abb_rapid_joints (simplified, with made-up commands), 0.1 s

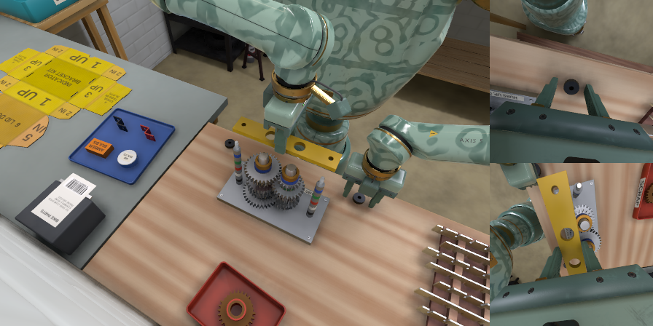R joints 102 13 -101 107 -114 95 -26, 371 0 195, 0 0 -100, 100 1 0, 38. L joints 85 42 -122 125 80 -75 114, 305 181 16, 0 0 -100, -1 100 0, 51. Torso joints 390. Base. Camera 726 120 625, -50 -30 -81, -49 87 -2
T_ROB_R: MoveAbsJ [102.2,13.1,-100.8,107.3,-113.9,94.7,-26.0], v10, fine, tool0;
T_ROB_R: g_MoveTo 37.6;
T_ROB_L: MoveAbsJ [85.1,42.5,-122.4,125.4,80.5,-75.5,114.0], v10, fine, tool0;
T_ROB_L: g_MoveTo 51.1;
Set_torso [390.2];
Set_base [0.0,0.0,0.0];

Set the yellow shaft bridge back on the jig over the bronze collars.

T_ROB_R: MoveAbsJ [102.4,12.9,-101.1,104.2,-113.1,94.6,-29.0], v150, fine, tool0;
T_ROB_R: g_MoveTo 27.6;
